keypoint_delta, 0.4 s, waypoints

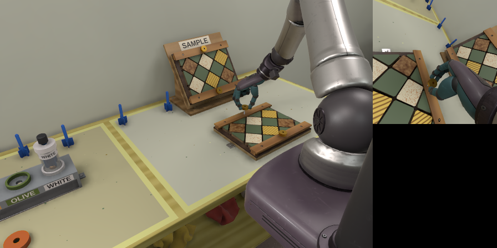R 209 538 970, -1 100 0, -98 -1 21, 19, tips 14 28 124, 24 63 126, 6 63 125, -10 43 56, -22 42 51. Base. Camera 610, -2 53 84, 100 4 0

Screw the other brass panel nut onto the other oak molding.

R502506502486499502515499496t503516496i498489497m500494498r500500500l500500500 B500500500
